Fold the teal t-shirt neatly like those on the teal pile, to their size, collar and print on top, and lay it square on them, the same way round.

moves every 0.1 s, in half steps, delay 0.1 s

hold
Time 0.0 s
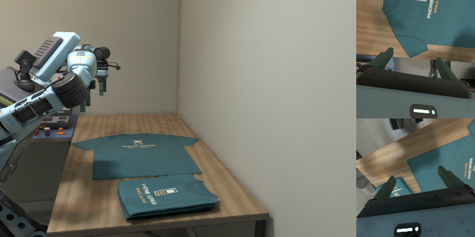C514 R402583618500600500494500600110e408552545 L398585725499600500506500400110e324545739

Re504510504
Re511524509
Re516536514
hold
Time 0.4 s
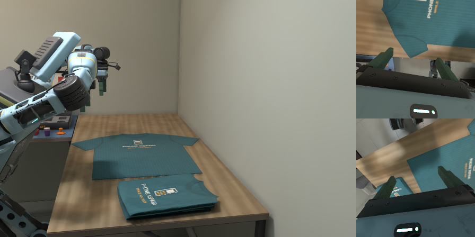C514 R402583618500600501494499600110e409554546 L398585725499600500506500400110e324545739

hold
hold
hold
B500502501
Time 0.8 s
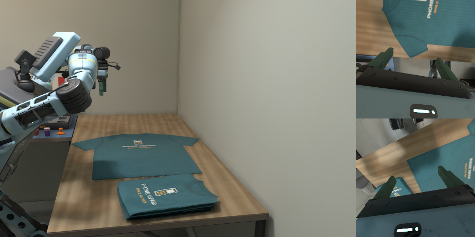C514 R402583618500600500494500600110e411557547 L398585725499600500506500400110e324545739

B499506502
B499511504
B498516506
B498521508
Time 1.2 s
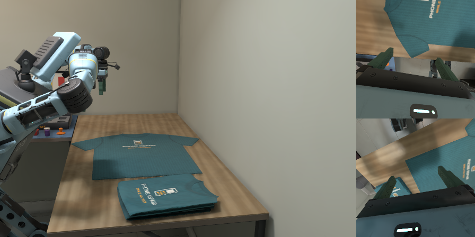C514 R401583622500600501493499600110e411557550 L396585728499600500507500400110e323545741

B497526510
B497529511
B496532512
B496534513
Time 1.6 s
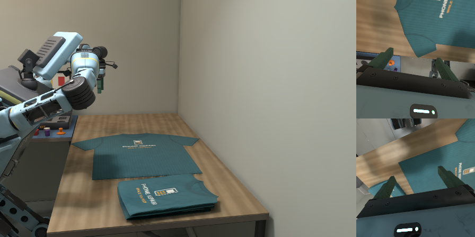C514 R398583636500600500490500599110e410557563 L390585742499600500510500400110e317545752

B496536513
B496537514
B495537514
B495536514
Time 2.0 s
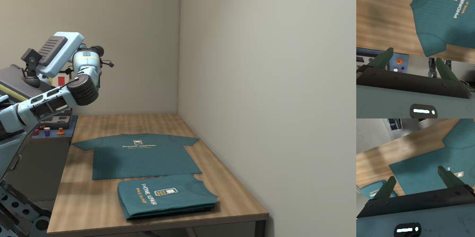C514 R394583655500600500486500599110e409557582 L382585761499600500514500401110e308545768

B496535513
B496533513
B496531512
B497528511
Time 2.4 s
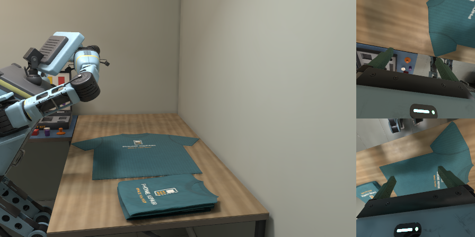C514 R389583673500600500482500598110e407557601 L372585779499600499518500402110e298545782

B498524509
B498520507
B498515506
B499510504
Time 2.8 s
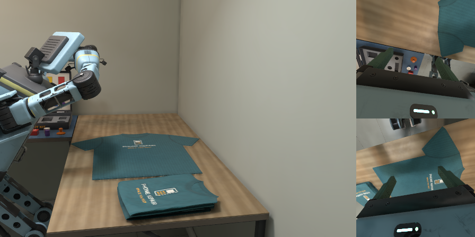C514 R385583685500600500479500598110e405557615 L366586790499600499520500402110e291545793

B499505502
hold
hold
hold
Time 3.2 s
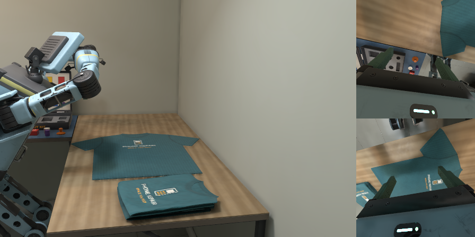C514 R384583687500600500479500598110e404557618 L365585792499600499521500402110e289545795

hold
hold
hold
L498502502
L497506506498500498500
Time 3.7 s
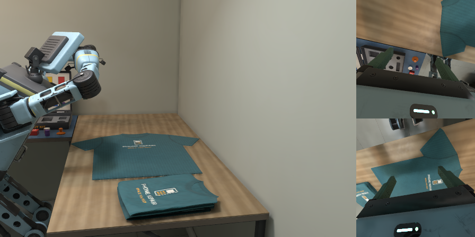C514 R384583687500600500479500598110e404557618 L365585792499600500521500402110e289545795

L493510511
L492514515498502496500e487514505
L490518517496504496500e483518506
L490522519496504496500e483526510
